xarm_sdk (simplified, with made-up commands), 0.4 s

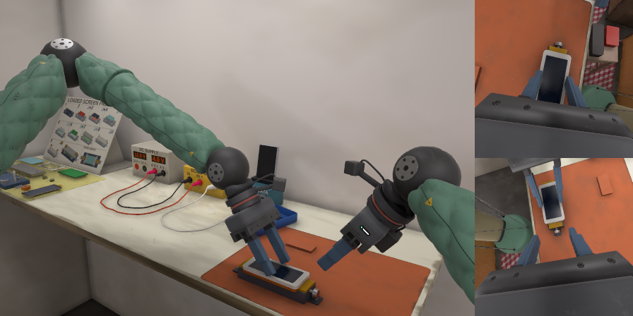R 694 -23 967, -23 57 -79, 93 37 0, 57. L 653 86 909, 21 -53 -82, -93 -37 0, 46. Camera 234 -439 1297, 51 82 -25, 85 -53 0
right.set_servo_cartesian([693.7, -22.6, 967.0, -180.0, -37.6, 111.7])
right.set_gripper_position(444)
left.set_servo_cartesian([652.9, 85.6, 909.5, -179.9, -34.7, -68.5])
left.set_gripper_position(353)

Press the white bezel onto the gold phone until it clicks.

right.set_servo_cartesian([696.0, -23.0, 965.6, -179.9, -37.7, 111.7])
left.set_servo_cartesian([654.1, 84.7, 906.2, -180.0, -33.7, -68.4])
